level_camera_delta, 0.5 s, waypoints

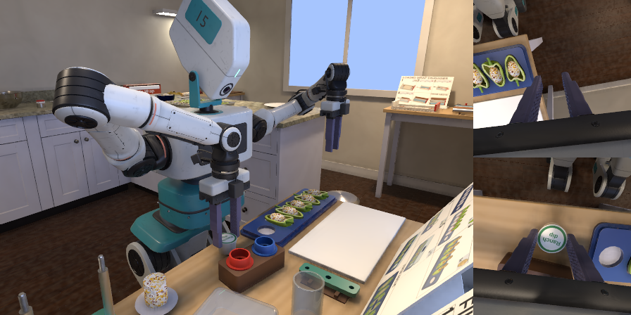R -29 424 699, 0 100 0, 67 0 74, 52. L 340 299 1089, 0 100 0, 67 0 74, 36. Base. Camera 466, 0 29 96, 100 1 0

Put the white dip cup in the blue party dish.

R530450520500545500497 L499501500 B500500500
